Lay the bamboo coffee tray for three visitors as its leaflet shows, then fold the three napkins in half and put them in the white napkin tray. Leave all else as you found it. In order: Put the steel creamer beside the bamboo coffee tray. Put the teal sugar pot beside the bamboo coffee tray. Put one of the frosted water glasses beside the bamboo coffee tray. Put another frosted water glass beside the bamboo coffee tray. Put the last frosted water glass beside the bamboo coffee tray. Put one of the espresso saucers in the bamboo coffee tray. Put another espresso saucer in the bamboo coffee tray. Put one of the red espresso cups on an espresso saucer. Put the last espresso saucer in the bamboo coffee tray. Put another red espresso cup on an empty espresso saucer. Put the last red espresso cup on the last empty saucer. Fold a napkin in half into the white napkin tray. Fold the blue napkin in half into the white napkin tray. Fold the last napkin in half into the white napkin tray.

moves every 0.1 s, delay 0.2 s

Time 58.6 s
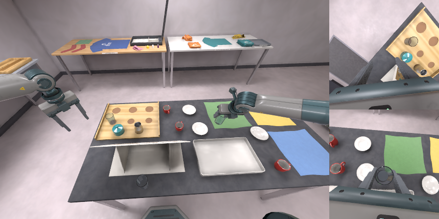C546 R582647376501589546600500497055e645564290 L383630348500600500560500580086e338546272

R429497517500489500500
R429498517500489500500
R429499517500489500500
R429499517500489500500
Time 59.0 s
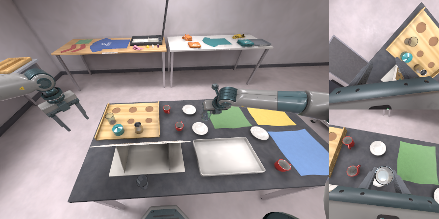C546 R561645381496589545600500508055e634564304 L383629348500600500560500580086e338546271

R429499517500489500500
R429498516500489500500
R429498515500489500500e449504533
R429499514501489500500e449503530
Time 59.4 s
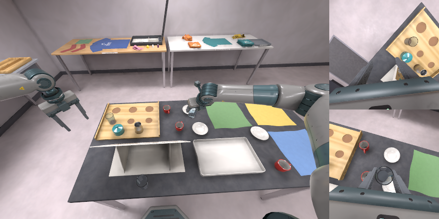C546 R539645387491589544598500520055e620565317 L383629348500600500560500580086e338546271

R429500513501489500500e447504528
R429501510501490500500
R429502508500492500500
R428502506500494500500
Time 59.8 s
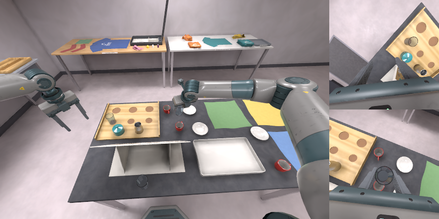C546 R518645392486589543595500531055e604565327 L383630348500600500560500580086e338546271

R428504504500496500500
R428505502500496500500
R428506500
R429506498501496501500
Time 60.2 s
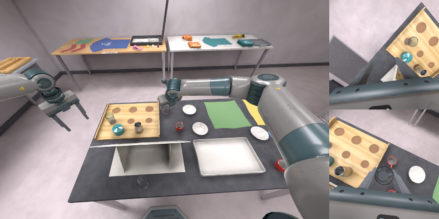C546 R496646395484589542593499538055e586567334 L383629348500600500560500580086e338546271

R429506498
R429506498501496501500
R429506498500497500500
R429506497500497500500
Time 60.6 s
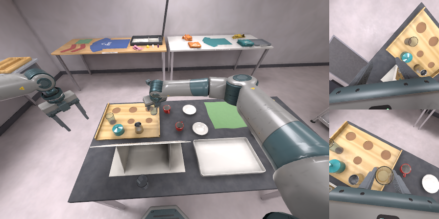C546 R475648395482589542591500541055e566569338 L383629348500600500560500580086e338546271

R429507497500497500500
R429508497501497500500
R431511497501496500500
R440521497
